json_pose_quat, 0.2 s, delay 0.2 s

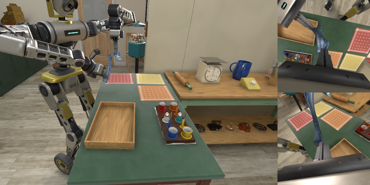R 382 -55 216, 9 77 -63, 99 -4 9, 2. L 393 44 341, 1 0 -100, -48 88 0, 2. Base. Camera 909 -700 543, -38 80 -46, 89 45 4
{"right": {"position": [0.382, -0.055, 0.216], "rotation": [0.264, -0.638, -0.640, -0.337], "gripper": 0.002}, "left": {"position": [0.393, 0.044, 0.341], "rotation": [0.003, -0.247, 0.969, -0.001], "gripper": 0.002}, "base": [0.000, 0.000, 0.000]}

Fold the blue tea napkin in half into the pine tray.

{"right": {"position": [0.393, -0.069, 0.227], "rotation": [0.211, -0.636, -0.690, -0.273], "gripper": 0.000}, "left": {"position": [0.387, 0.053, 0.338], "rotation": [0.003, -0.381, 0.924, -0.001], "gripper": 0.000}}
